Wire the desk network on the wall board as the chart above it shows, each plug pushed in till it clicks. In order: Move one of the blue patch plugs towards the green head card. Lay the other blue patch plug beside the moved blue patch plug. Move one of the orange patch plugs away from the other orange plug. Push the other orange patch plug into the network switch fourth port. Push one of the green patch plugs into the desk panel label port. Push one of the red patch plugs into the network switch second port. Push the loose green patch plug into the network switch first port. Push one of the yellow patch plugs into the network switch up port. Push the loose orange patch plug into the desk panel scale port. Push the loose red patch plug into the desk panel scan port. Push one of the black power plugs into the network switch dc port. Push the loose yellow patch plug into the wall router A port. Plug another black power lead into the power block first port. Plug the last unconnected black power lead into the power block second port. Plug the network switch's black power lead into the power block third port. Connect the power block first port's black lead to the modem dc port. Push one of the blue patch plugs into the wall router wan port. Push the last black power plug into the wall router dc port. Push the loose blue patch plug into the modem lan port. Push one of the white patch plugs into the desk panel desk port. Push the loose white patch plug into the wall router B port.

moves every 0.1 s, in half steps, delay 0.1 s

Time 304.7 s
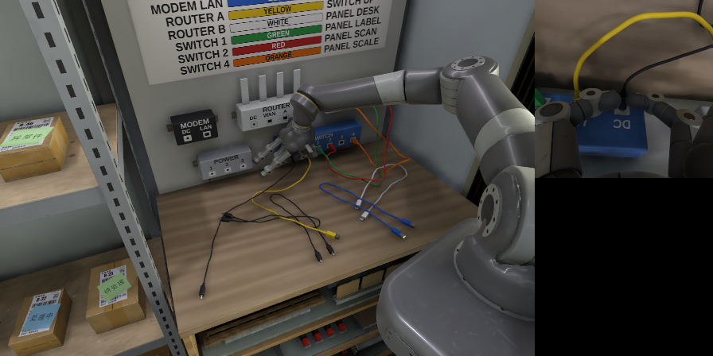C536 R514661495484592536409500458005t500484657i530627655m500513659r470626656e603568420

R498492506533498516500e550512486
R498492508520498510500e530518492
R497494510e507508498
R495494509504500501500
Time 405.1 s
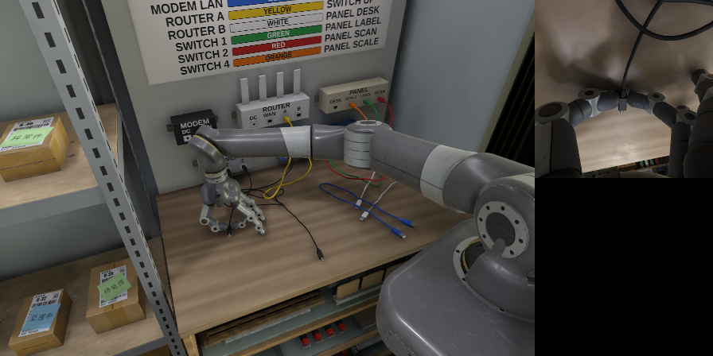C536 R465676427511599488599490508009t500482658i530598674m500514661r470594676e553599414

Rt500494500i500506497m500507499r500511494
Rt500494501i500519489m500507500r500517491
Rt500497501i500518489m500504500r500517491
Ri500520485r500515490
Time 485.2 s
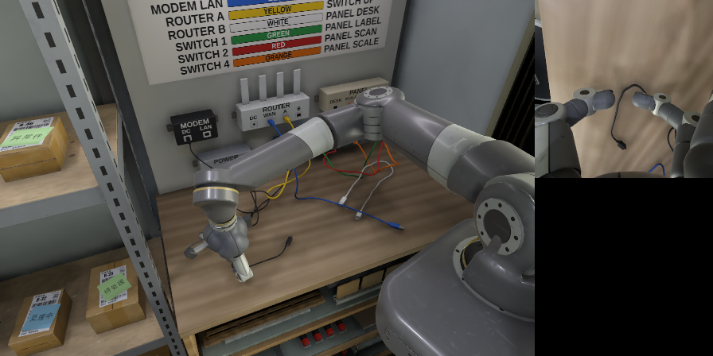C536 R472668388502599514446489583021t500476658i530623659m500521660r470624657e559582419

R535448530499510497500e539468510
R554452542499512496500e557472512
R569466555501516496500e574478513
R578482564501520496500
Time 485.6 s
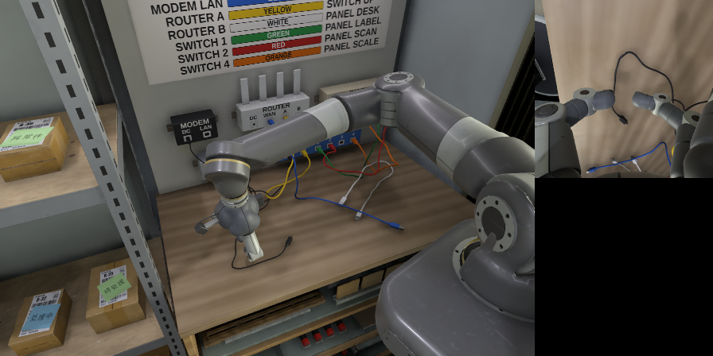C536 R481657396504599513453490587021t500476658i530623659m500521660r470624657e568575421

R580500567499520496500
R576512564499518496500e573498500
R567520554499518496500e559508498
R554524542501514496500e547510498
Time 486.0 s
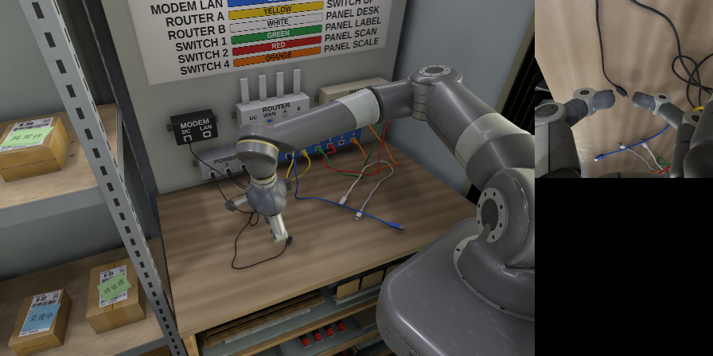C536 R499658410508599512466491594021t500476658i530623659m500521660r470624657e587572422

R537520530501508496500
R520514517501506498500
R508506507
hold
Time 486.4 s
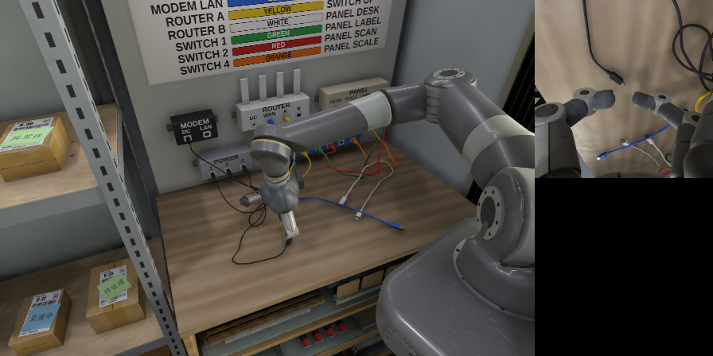C536 R506662416510599512472492596021t500476658i530623659m500521660r470624657e595574421

R500500500
hold
R500500500500496500500
R501500498500488500500
R501500496500476500500
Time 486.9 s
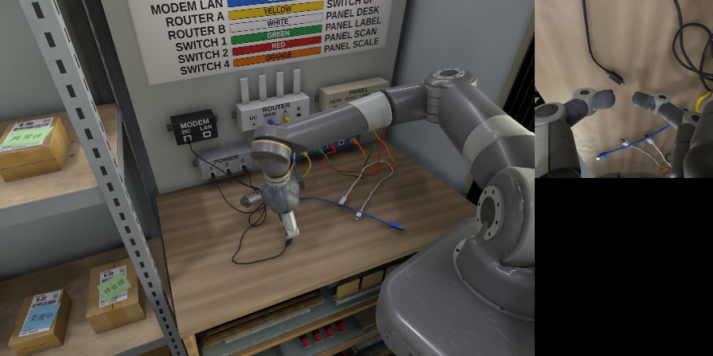C536 R506662416510599512471491595021t500476658i530623659m500521660r470624657e595574421

R502500494500460500500
R500500492500448500500e507482498
R503500490501442498500e513484498
R503502490500440500500e516484497
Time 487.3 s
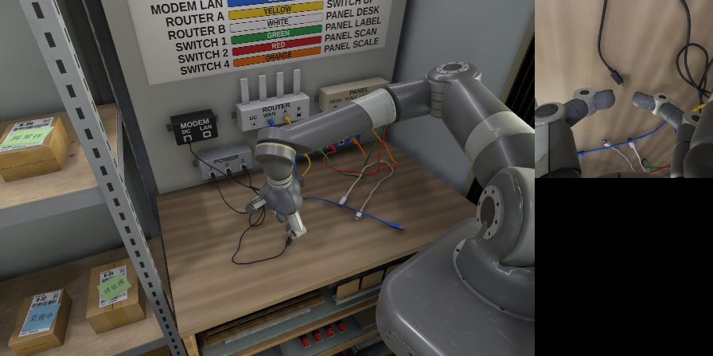C536 R506662415507599515445491583021t500476658i530623659m500521660r470624657e596570421

R502504492500444500500e516484497
R502510492500450500500e511490497
R502526494500466500500e511508499
R501538498500482500500
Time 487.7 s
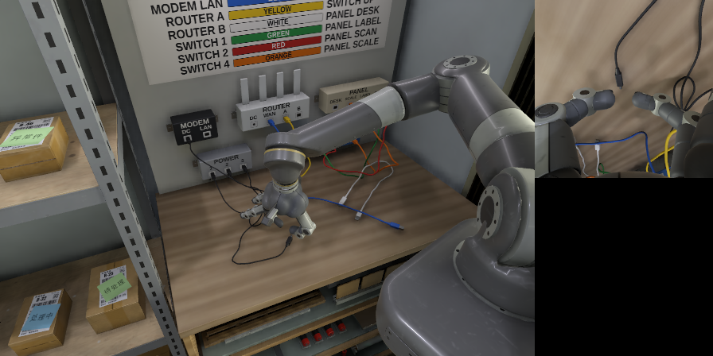C536 R507663413501599517415492551021t500476658i530623659m500521660r470624657e599567420

R501548498500492500500
R498548499
R501540498
R502528501
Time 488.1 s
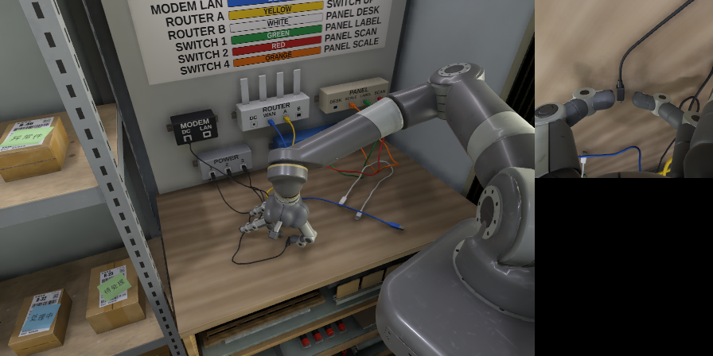C536 R506673412499599517410492543021t500476658i530623659m500521660r470624657e598572421

R500516500
R500508500
hold
hold
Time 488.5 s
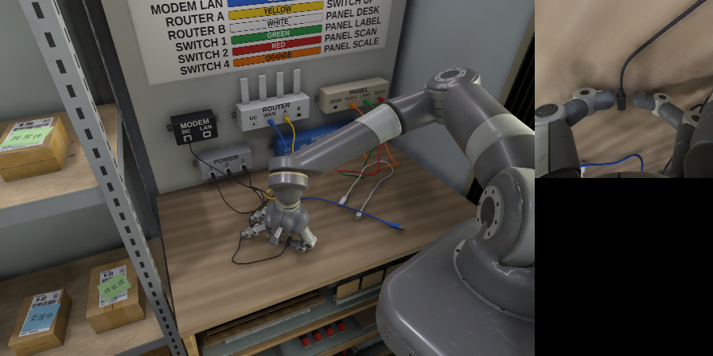C536 R507677412499599517410492544021t500477657i530623659m500521660r470624657e598574421

Rt500501501i500502498m500498500
Rt500504501m500495500
Rm500495500
Rt500504501m500495500
Rt500503501m500495500
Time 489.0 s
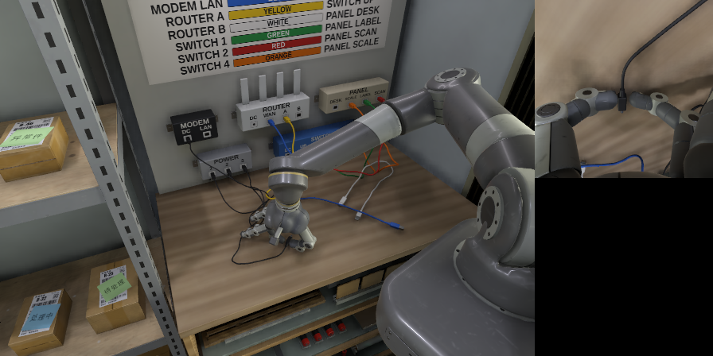C536 R507677412499599517410492544013t500480657i530622659m500517660r470624657e598574421

Rt500503501m500495500
Rt500499500m500498499
Rt500507495i500500499m500486491r500496504
Rt500514491i500496503m500475482r500493506
Rt500520488i500493505m500469477r500493506
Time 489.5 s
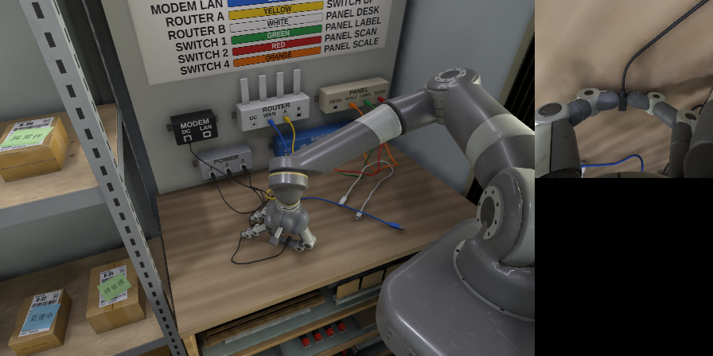C536 R507677412499599517410492544008t500482657i530622660m500513660r470624657e598574421

Ri500494505r500492506
R500494500t500517490i500495503m500473481r500492506
R501486498t500519489i500496503m500470479r500492506e506496500
R500470500m500469478r500492505
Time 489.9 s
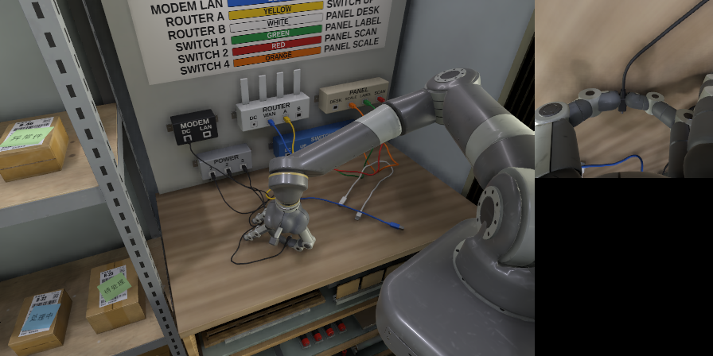C536 R507677412499599517410491544005t500483656i530611668m500512659r470615665e598574421

R500452500t500516491i500499500m500473483r500492505
R500450500t500513493i500497502m500477486r500492505
R500460500t500510495m500482490r500492505e507484498
R500476500i500496502m500483490r500492505e503492499
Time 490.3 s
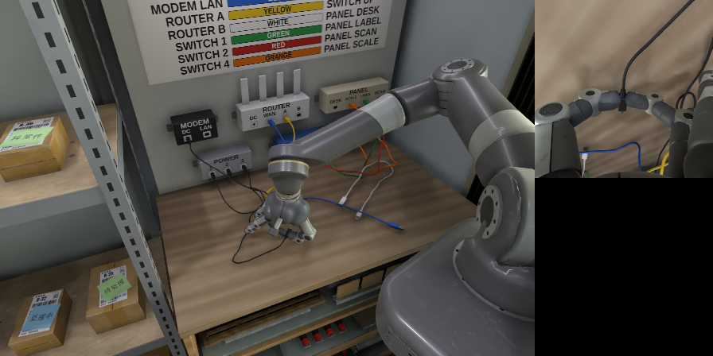C536 R507668412499599517410491544005t500483657i530606671m500512660r470605671e599568421

Ri500501500r500495502
R498500499t500509496m500484491r500499500
Rt500509495i500499500
Rr500498501
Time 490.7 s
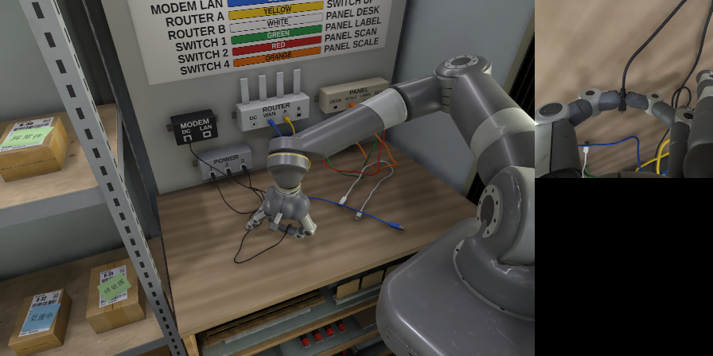C536 R507665412499599517410492544006t500483657i530605672m500512660r470598675e600567420

hold
R500510500t500510495i500496502r500497501
R500526500
R500542500497500501500i500496502r500499500
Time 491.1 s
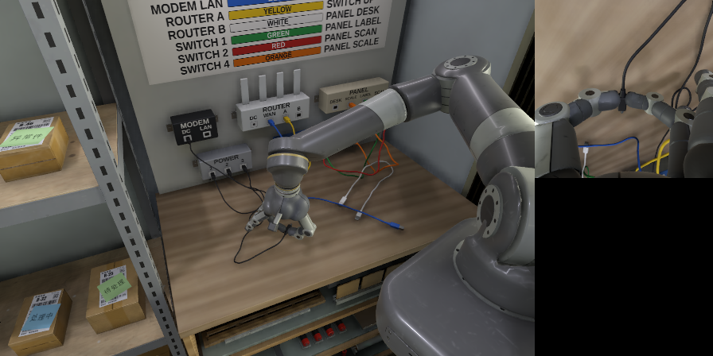C536 R507666412499599517410492544006t500483657i530602673m500512660r470596676e599568420

R500550500e501538503
R502540501i500497501m500483490r500499500
R500524500t500511494m500481489
R500512500i500497501
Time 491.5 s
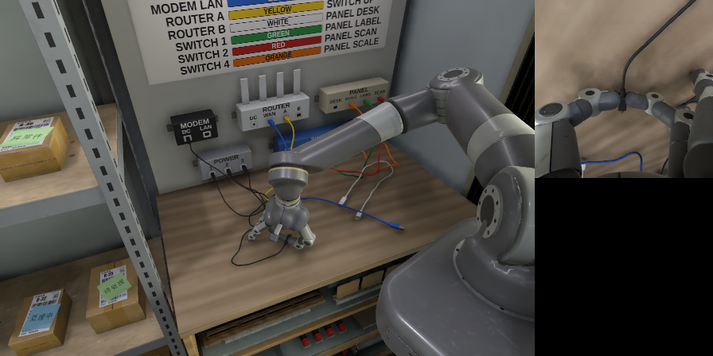C536 R507675412498599516410492544006t500483657i530598675m500512660r470595676e599574421

Rt500513493i500496502m500478487
Rt500515491m500475484
Rt500517490m500473481
R500500500500500500500t500520488m500469478
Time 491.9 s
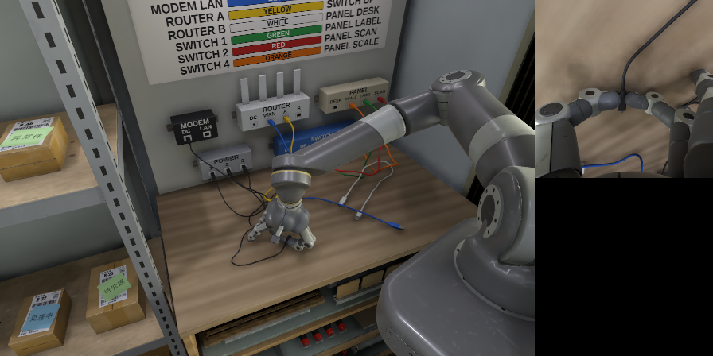C536 R506676412496599516411489544005t500483657i530598674m500512660r470595676e600575420

hold
Rm500469477
hold
hold
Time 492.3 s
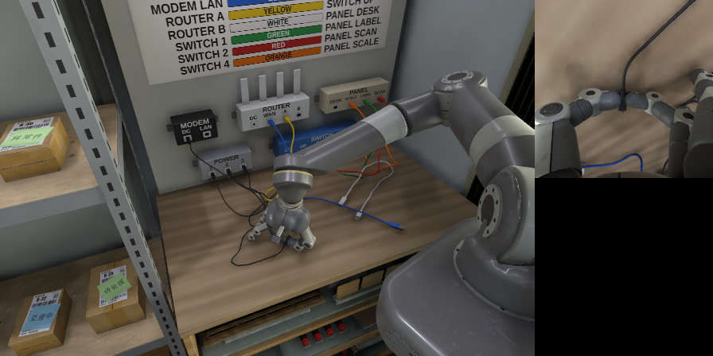C536 R506676412495598517411488543005t500484657i530597675m500512660r470595676e601575420

R500500500500500500500
hold
hold
hold
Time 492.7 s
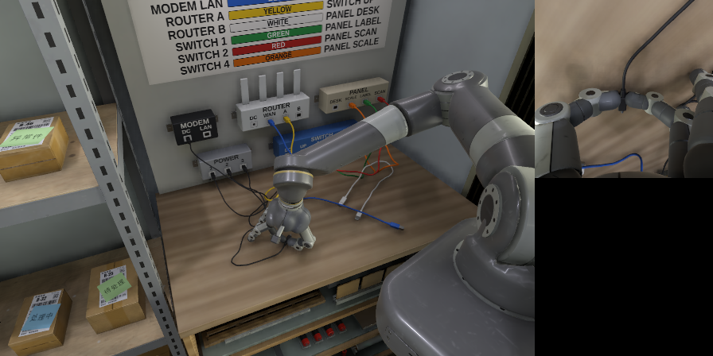C536 R506676412495598517411488544005t500484657i530596676m500512660r470595676e601575420

R500502500499500497500t500519488i500499500m500470478r500501500
R500506500497500495500t500511493i500506497m500482487r500511495
R500506500498500493500t500499499i500520488m500500497r500522488
R500506500t500493501i500524485m500509500r500522486
Rt500493501i500520486m500510500r500519486
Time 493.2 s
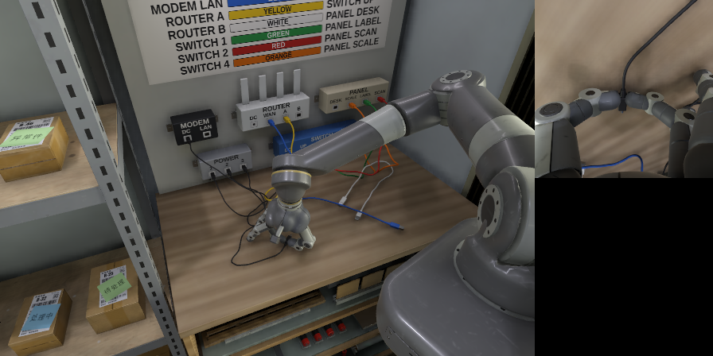C536 R507676412497599516411490544006t500483657i530604672m500513660r470606671e600575420

Rt500493501i500512490m500509501
Ri500505496m500504500r500509492
Rt500498500m500500501r500504497
Rm500499500
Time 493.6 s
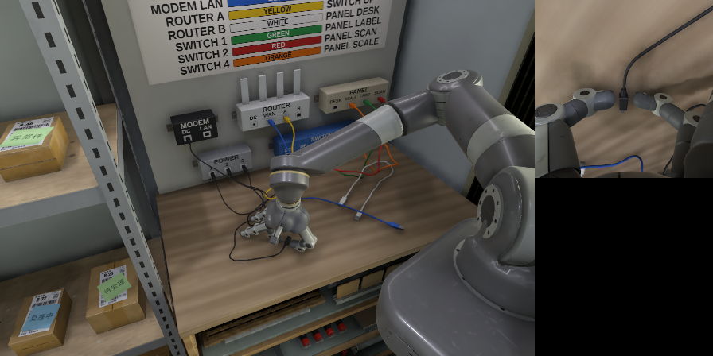C536 R506677412498599516410491544023t500476658i530623658m500522660r470623658e599575421

hold
R502502501t500501501m500499500
R500504500t500501500
R500504500
Rt500501501
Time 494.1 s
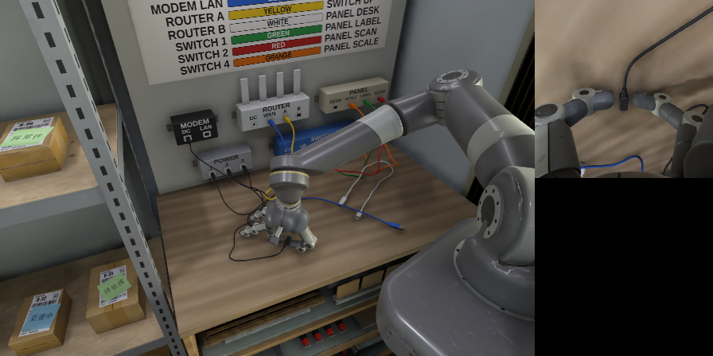C536 R507677412498599516410491544021t500476657i530625657m500521660r470625657e599575421

Rt500501501
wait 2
R500502500t500504501m500495500
R500500500
Rm500495500
R497498501t500504500m500495500
R500492500m500495500
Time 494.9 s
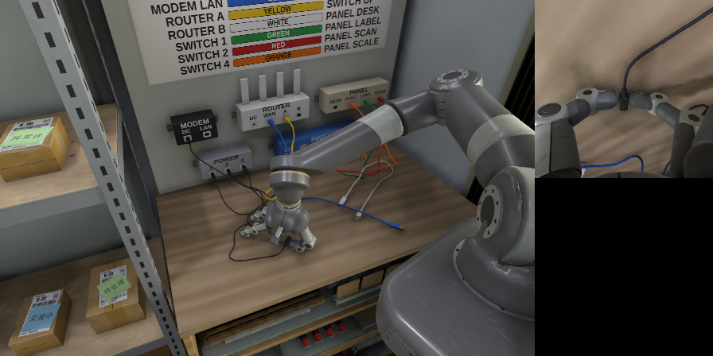C536 R507677412498599516410491544013t500480658i530625657m500517660r470625657e599575421

R500482500t500504500m500495500
R500464500t500503498i500499501m500494496r500499501
R499450502t500510493i500496504m500482488r500494505e507472498
R500456500t500517488i500493506m500472479r500493506e507478498
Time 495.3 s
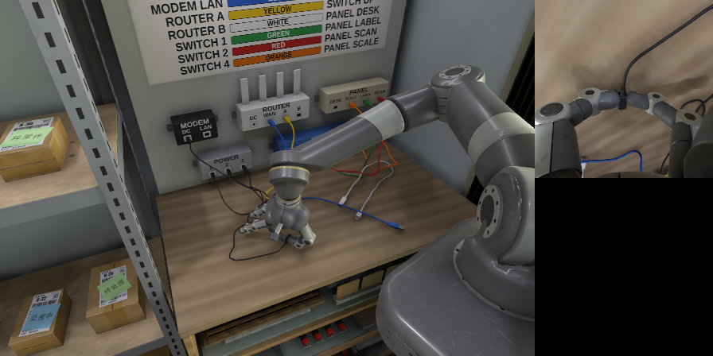C536 R507672412498599516411491544008t500482659i530625657m500514661r470624657e599571421

R500468500t500518487i500491507m500470477r500492506e501484498
R500482500t500519487i500490507m500469478r500492506
Ri500494505r500492506
R500500500i500498502r500492505
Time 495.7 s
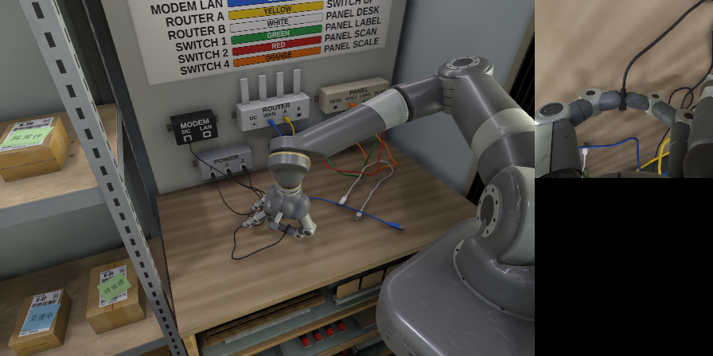C536 R507665412498599516410491544005t500484657i530611668m500512659r470616664e601568420

Rr500492505
Rt500519487i500499500r500492505
Rr500492505
Ri500501499r500492505
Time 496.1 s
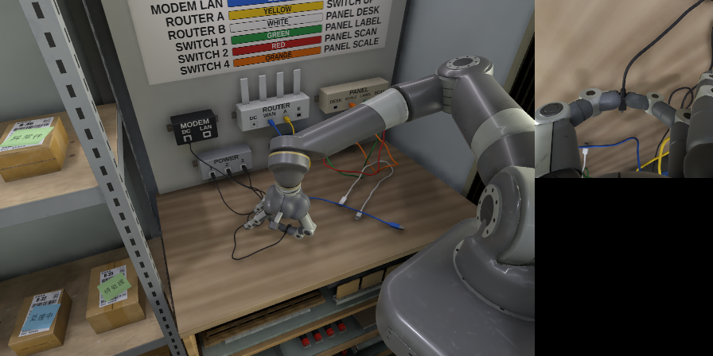C536 R507665412498599516410491544005t500484657i530607671m500512659r470606670e601568420

Rr500493504
Ri500508495m500470479r500511493
Rr500519488
Ri500508495r500519488
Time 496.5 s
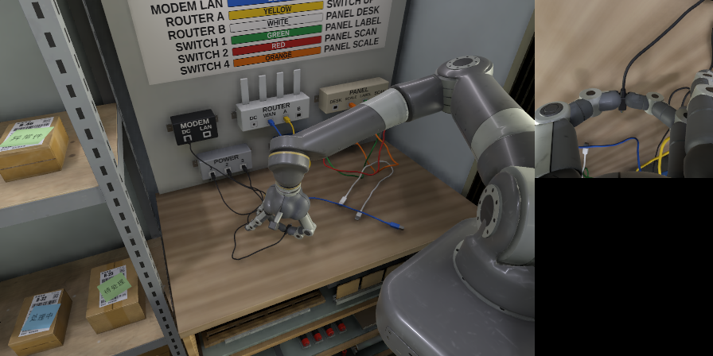C536 R507665412498599516410491544005t500484657i530604673m500512659r470600674e601568420

Ri500508494r500517486
Ri500508494
hold
Ri500507494
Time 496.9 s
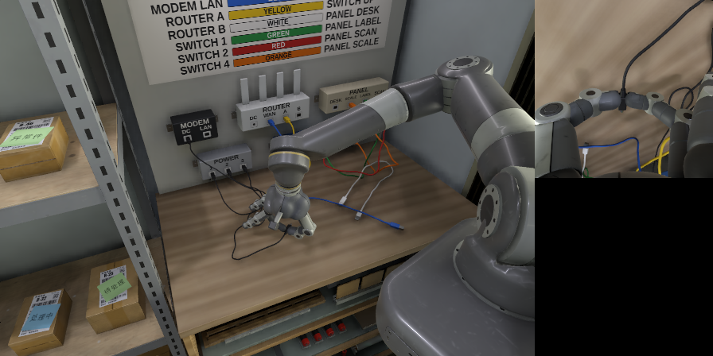C536 R507665412498599516410491544005t500484657i530612667m500512659r470623658e601568420

Ri500507494
hold
hold
R499486504500498500500
R498470508500496500500
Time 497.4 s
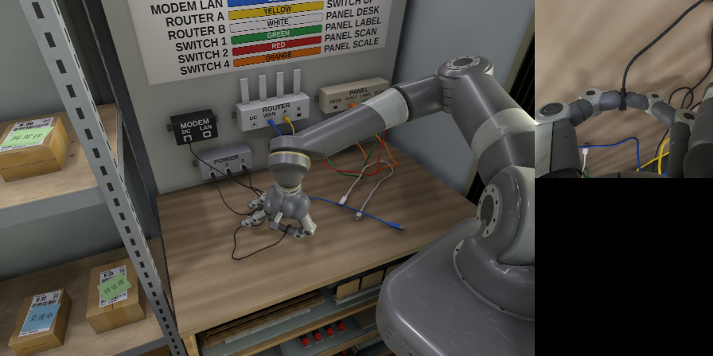C536 R507665412498599516410491544005t500484657i530618663m500512659r470626655e601568420

R496448513500492500500
R493428521500486500500e509456492
R493416529501482498500e509450490
R490414539499478497500e505448489
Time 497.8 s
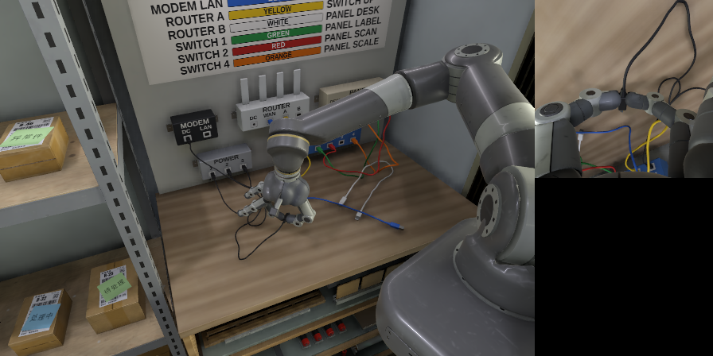C536 R505654415497599516408491537005t500484657i530618663m500512659r470626655e602560419

R485424556499472496500e497450491
R482436572502466494500e486454491
R479448588502460492500e476462495
R475454599505456491500e468466496
